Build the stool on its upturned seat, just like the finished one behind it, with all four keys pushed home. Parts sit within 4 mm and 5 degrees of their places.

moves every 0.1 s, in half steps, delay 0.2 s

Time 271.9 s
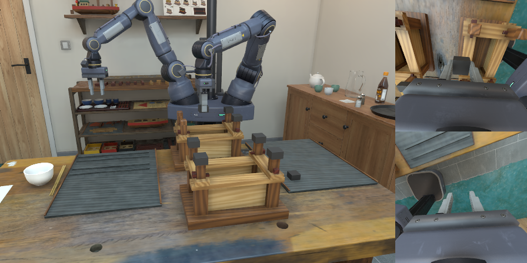C519 R378575590500600500400500504040e432476631 L501577527500600500483500599037e564495568

L459524511e466524488
L485524506e485516492
L498516502
L502510502
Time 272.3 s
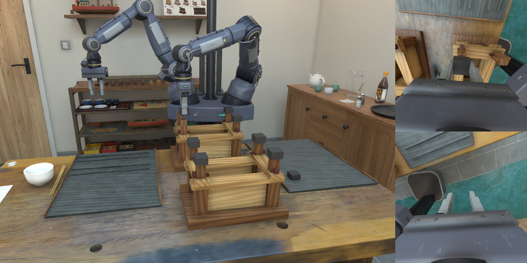C519 R378575590500600500400500504040e432476631 L484582531500600500483500599037e551501566

L502504502
L502502502
hold
hold
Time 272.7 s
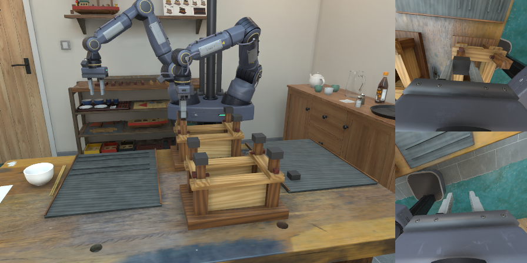C519 R378575590500600500400500504040e432476631 L484585531500600500483500599037e551502565

hold
hold
hold
L504498501
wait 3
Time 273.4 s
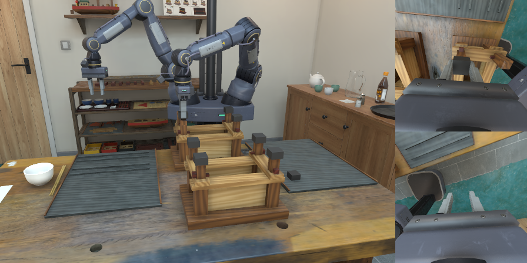C519 R378575590500600500400500504040e432476631 L484585531500600500483500599037e551502565

L502506502500500498500
L502516502
L502520502
L502520502
L502518502
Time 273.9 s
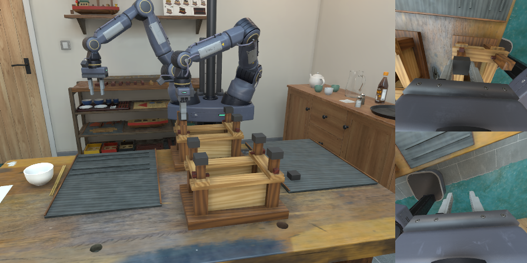C519 R378575590500600500400500504040e432476631 L484588531501600500483500599037e550503564

L502516502
L502510502
L502502502
hold
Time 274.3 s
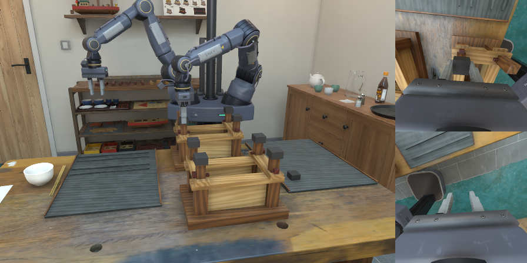C519 R378574590500600500400500504040e432476631 L484591531501600500483500599037e550504564

hold
L502502502500500500511
hold
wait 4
L503488504500500500508
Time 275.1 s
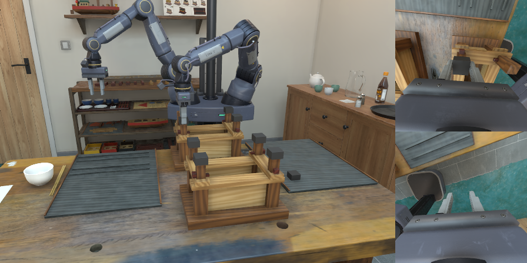C519 R378575590500600500400500504040e432476631 L484591531501600500483500599048e550505564

L503468504
L513450504498502500500
L535440507498504500500
L568448513498508502500
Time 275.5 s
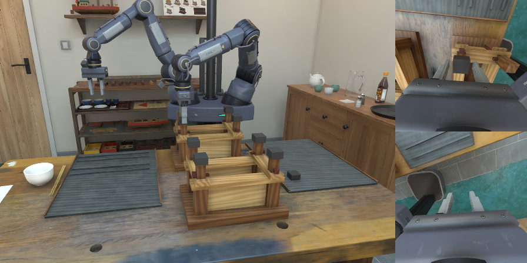C519 R378575590500600500400500504040e432476631 L485587531501600500483500599056e551502565

L603466517498512502500
L621484516500512502500
L625490514500512502500e601470533
L628492505500510500500e598476537
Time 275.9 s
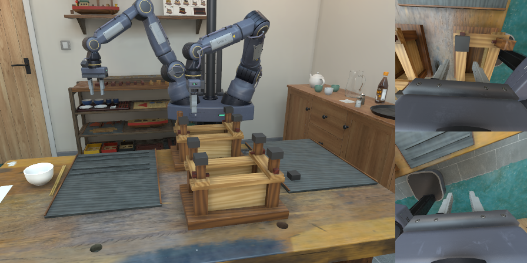C519 R378575590500600500400500504040e432476631 L498579533500600498489502599056e564494570

L626494495500508500500
L623496488
L622498478500502500500
L623506468
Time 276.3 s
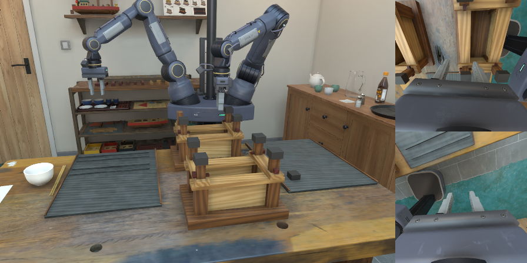C519 R378575590500600500400500504040e432476631 L529577534498600498497502600056e589488580

L618518462500498500500
L610534459500496498500
L601550454500494498500
L592568449502494498500
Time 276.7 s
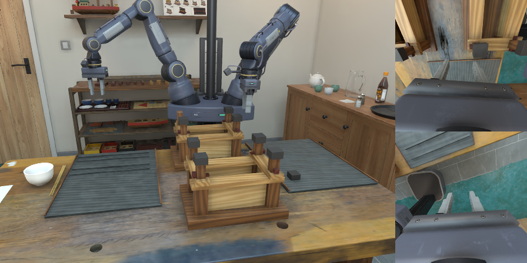C519 R378574590500600500400500504040e432476631 L554580526498600498496502600056e599489584

L582576449502492498500
L576582450500490498500e526560456
L576586448500490498500
L572584448500492500500
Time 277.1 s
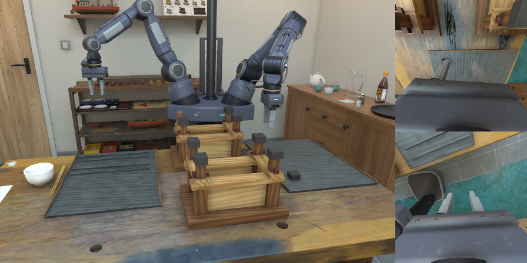C519 R378574590500600500400500504040e432476631 L574595515499600500491500600056e605500576

L572584450500492498500
L563578457500492498500
L546570470
L528560482498496500500
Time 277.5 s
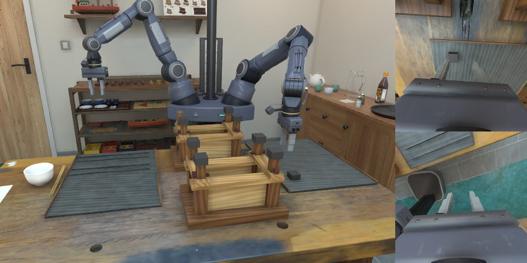C519 R378574590500600500400500504040e432476631 L588612505500600500485500599056e608512569

L511546492
L504530497
L500512500
hold
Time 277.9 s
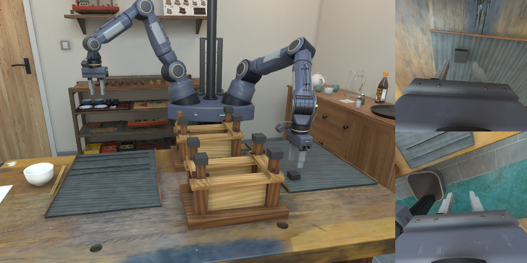C519 R378574590500600500400500504040e432476631 L595626500500600500482500598056e609523563

hold
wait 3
L498498502
hold
hold
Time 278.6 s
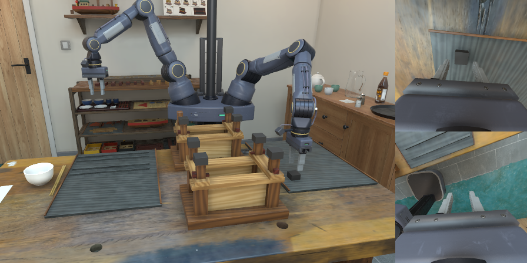C519 R378574590500600500400500504040e432476631 L595627500500600500482500598056e609524563

hold
L498512500
L498526500
L498538502
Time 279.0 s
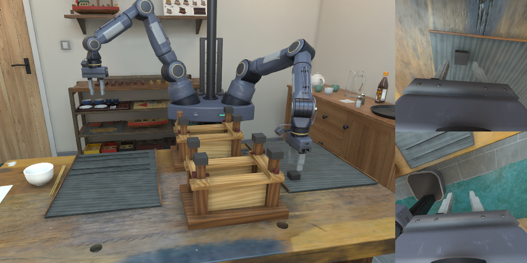C519 R378574590500600500400500504040e432476631 L594627500500600500482500598056e609523563

L500540502
L500536502
L502528502
L500516502
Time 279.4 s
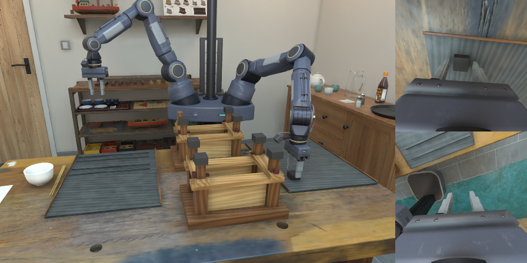C519 R378574590500600500400500504040e432476631 L594636500500600500482500598056e608530560

hold
hold
L500498502500500500460
L500498502500500500460
L500498502500500500460
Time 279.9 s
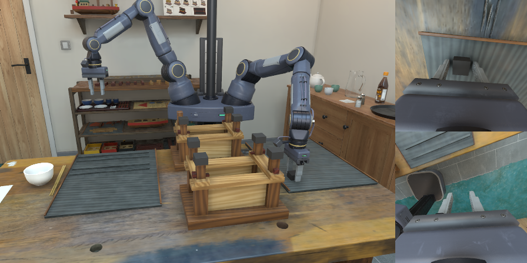C519 R378574590500600500400500504040e432476631 L594638500500600500482500598056e608531560

L500498502500500500460
L500498502500500500490
L500498502500500500490
L500500502500500500490
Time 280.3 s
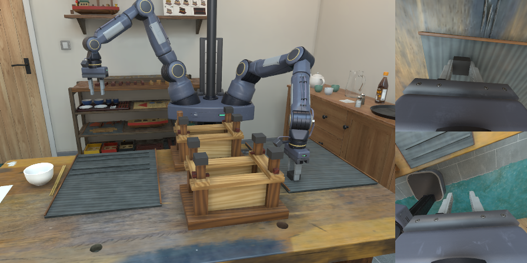C519 R378574590500600500400500504040e432476631 L594638500500600500482500598037e608531560

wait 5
L500480502
L498460502
L491434505
L481418513
L461402525
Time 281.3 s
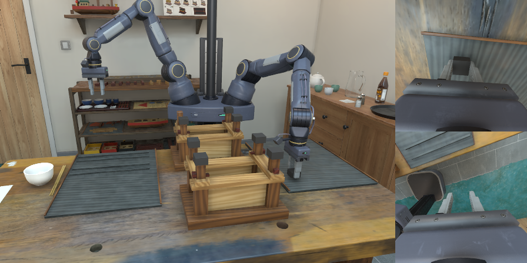C519 R378574590500600500400500504040e432476631 L593633500500600500482500598037e608525562

L444400536e488426534
L435398541500502500500e485428536
L429398544e479428537
L427398544e475434538
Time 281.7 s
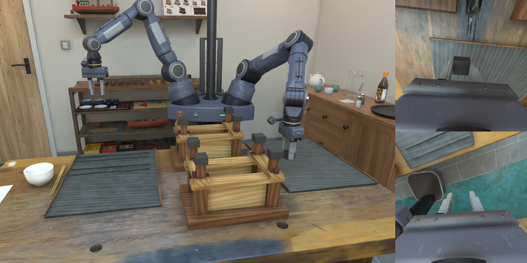C519 R378574590500600500400500504040e432476631 L586615505500600500482500598037e607513567

L427400544
L423406546
L418414549
L408428555
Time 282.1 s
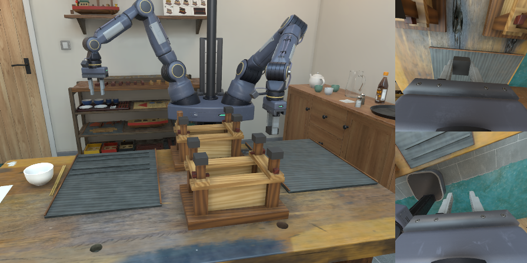C519 R378575590500600500400500504040e432476631 L570593514500600499483501599037e601498576

L399442560
L395464560
L389480563500502502500
L391492563
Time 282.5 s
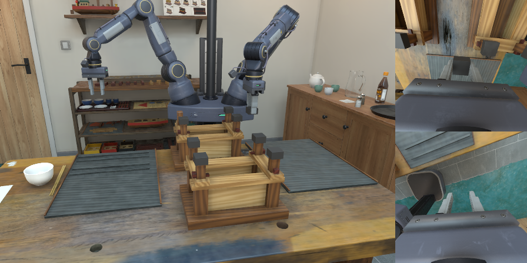C519 R378574590500600500400500504040e432476631 L547576527500600500483500599037e592487583

L389500563
L383504564e440504476
L387506561
L387508563
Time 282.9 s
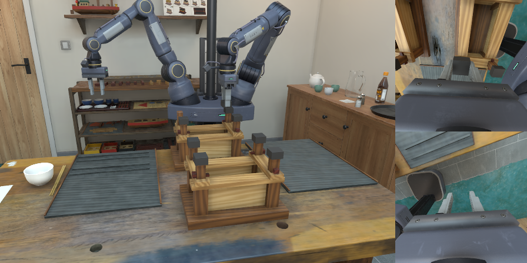C519 R378575590500600500400500504040e432476631 L522575540500600500484500599037e581486580

L387508561
L387510561500498500500
L393512559
L412516548
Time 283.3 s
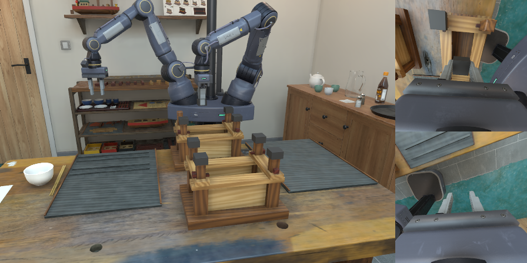C519 R378575590500600500400500504040e432476631 L497577553500600500483500599037e563488577

L432522537
L464526521
L489524508
L498518502
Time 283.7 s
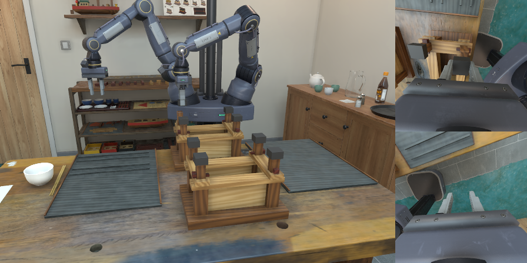C519 R378575590500600500400500504040e432476631 L480580562501600500483500598037e551490576

L500510502
L503504504
L503502504
L502500502
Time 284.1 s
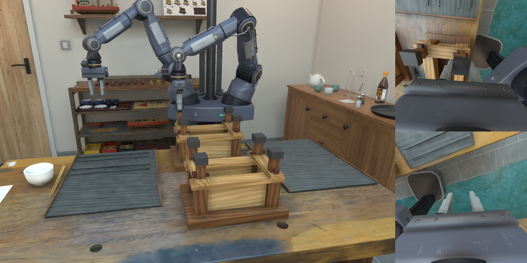C519 R378575590500600500400500504040e432476631 L478585563500600500483500598037e548492575

hold
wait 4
L504498503
hold
hold
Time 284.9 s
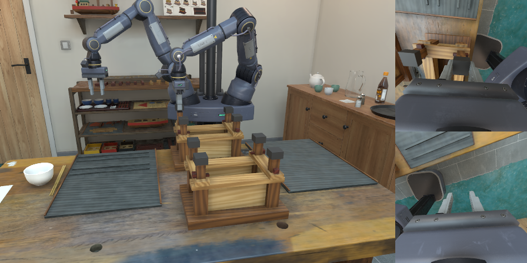C519 R378575590500600500400500504040e432476631 L478585563500600500483500599037e548492575

hold
L502508500
L504516499
L504520499
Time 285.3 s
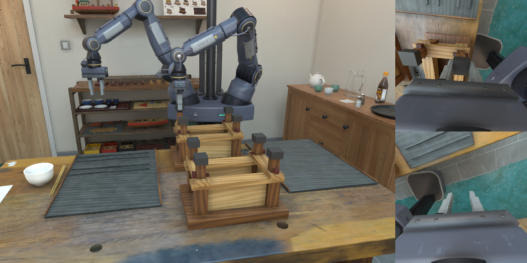C519 R378575590500600500400500504040e432476631 L479586563500600500483500599037e548492575

L502518502
L502518502
L502516502
L502510502
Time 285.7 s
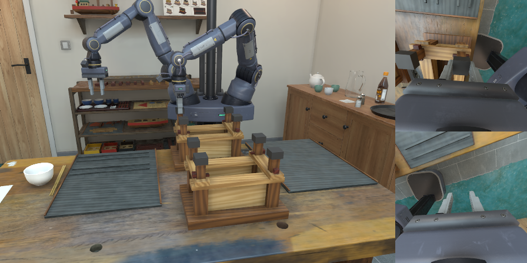C519 R378575590500600500400500504040e432476631 L479590563501600500483500599037e547493574

hold
hold
L502498502
hold
hold
hold
L502498502500500500511
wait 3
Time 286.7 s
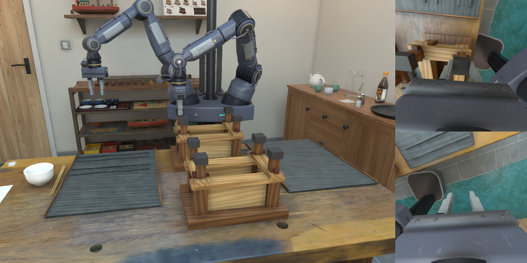C519 R378575590500600500400500504040e432476631 L479591563501600500483500599037e546494574

hold
hold
L502494502500500500508
L502478502
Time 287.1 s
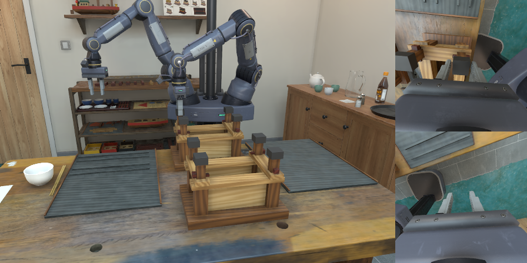C519 R378575590500600500400500504040e432476631 L479591563501600500483500599048e546494574

L508458503
L525436503
L551424501
L583430503
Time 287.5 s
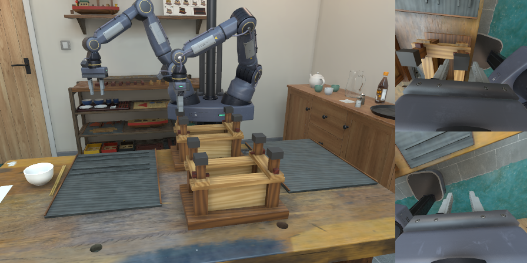C519 R378575590500600500400500504040e432476631 L481583563501600500483500599056e551490576

L607442504
L615450503
L619458502
L621468502
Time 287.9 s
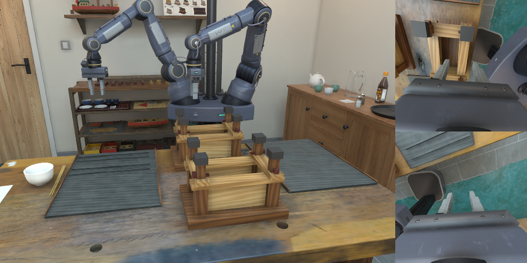C519 R378574590500600500400500504040e432476631 L498571563500600500483500599056e565483582

L621478502
L626488504
L628498503
L625506502
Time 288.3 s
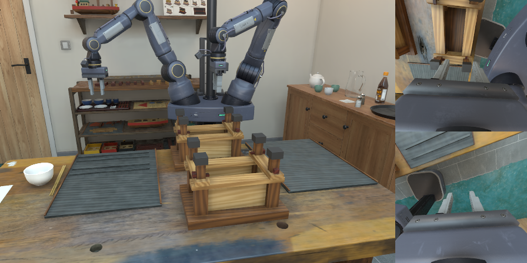C519 R378575590500600500400500504040e432476631 L528564563500600500483500598056e589476602

L628512503
L628518503
L617522503
L607522502
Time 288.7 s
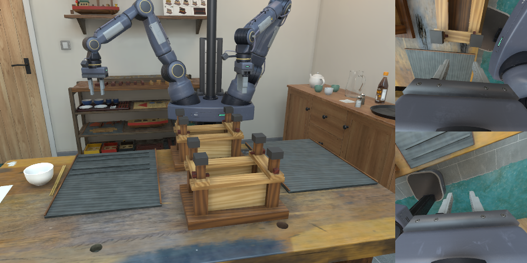C519 R378574590500600500400500504040e431476631 L552566564500600500483500598056e596474616

L593520502
L567514501
L538508501
L518502502
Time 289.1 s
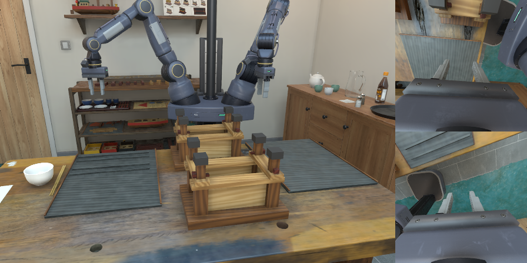C519 R378574590500600500400500504040e432476631 L573571564500600500483500598056e597473627

hold
L500500502
hold
hold
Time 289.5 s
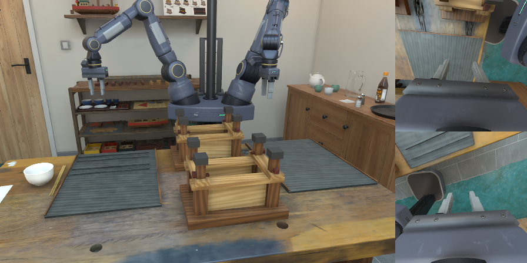C519 R378574590500600500400500504040e432476631 L577572564500600500483500598056e597473628

hold
hold
hold
hold
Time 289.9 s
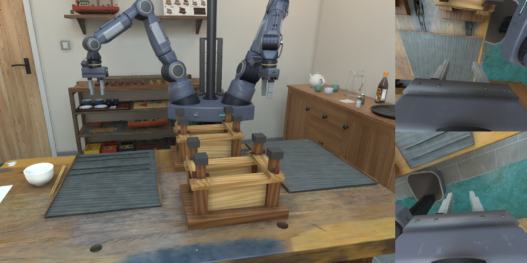C519 R378574590500600500400500504040e432476631 L577572564500600500483500599056e597473628

hold
hold
hold
hold
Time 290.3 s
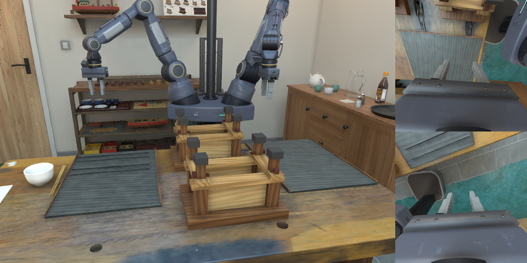C519 R378574590500600500400500504040e432476631 L577572564500600500483500599056e597473628

done
